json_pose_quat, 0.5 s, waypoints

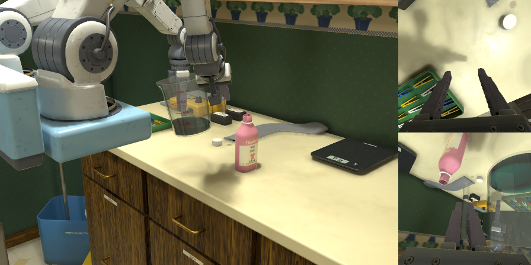R 742 -42 1114, 66 42 -63, -62 77 -14, 10. L 839 260 994, 0 0 -100, -43 -90 0, 53. Camera -27 -849 1399, 61 72 -33, 76 -65 -1
{"right": {"position": [0.742, -0.042, 1.114], "rotation": [0.424, -0.330, 0.839, 0.081], "gripper": 0.010}, "left": {"position": [0.839, 0.260, 0.994], "rotation": [0.001, 0.975, -0.223, -0.002], "gripper": 0.053}}

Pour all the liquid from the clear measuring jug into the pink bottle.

{"right": {"position": [0.743, -0.147, 1.183], "rotation": [0.448, -0.253, 0.853, -0.085], "gripper": 0.000}, "left": {"position": [0.839, 0.260, 0.993], "rotation": [0.002, 0.974, -0.226, 0.001]}}
